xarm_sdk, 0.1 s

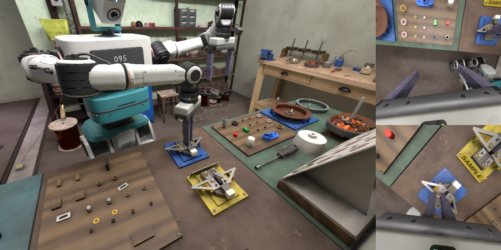R 430 99 43, 0 0 -100, 40 -92 0, 16. L 315 401 219, 0 0 -100, 0 -100 0, 128. Base. Camera 832 -282 444, -62 59 -52, 68 74 2
right.set_servo_cartesian([430.4, 99.4, 42.8, 180.0, -0.1, 23.6])
right.set_gripper_position(103)
left.set_servo_cartesian([315.4, 400.8, 218.7, 180.0, 0.0, 0.0])
left.set_gripper_position(850)
base.move(0.0, 0.0, 0.0)

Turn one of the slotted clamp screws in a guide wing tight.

right.set_servo_cartesian([431.3, 97.4, 42.8, 180.0, -0.1, 44.7])
right.set_gripper_position(0)
left.set_servo_cartesian([315.4, 400.7, 218.7, 180.0, 0.0, 0.0])
base.move(-0.1, 0.0, 0.0)
